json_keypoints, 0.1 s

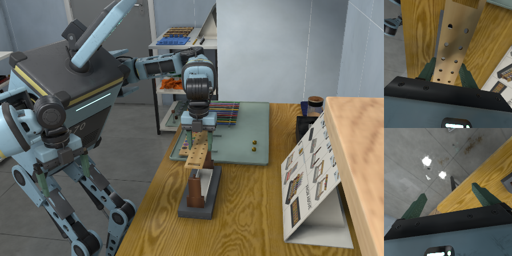R 379 -329 234, 0 0 -100, 25 97 0, 110. L 561 82 179, -1 1 -100, 94 34 0, 55. Base. Camera 1135 -871 804, -48 76 -45, 86 51 -5
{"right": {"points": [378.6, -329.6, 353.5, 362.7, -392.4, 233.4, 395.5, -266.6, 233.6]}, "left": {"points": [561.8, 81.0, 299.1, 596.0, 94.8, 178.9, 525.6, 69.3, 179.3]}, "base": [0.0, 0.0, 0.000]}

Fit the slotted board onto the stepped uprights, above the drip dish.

{"right": {"points": [378.4, -329.5, 353.0, 362.5, -392.3, 232.9, 395.2, -266.5, 233.2]}, "left": {"points": [567.9, 65.2, 289.1, 598.1, 77.0, 169.1, 536.9, 54.9, 169.1]}, "base": [-0.3, 0.2, 0.000]}
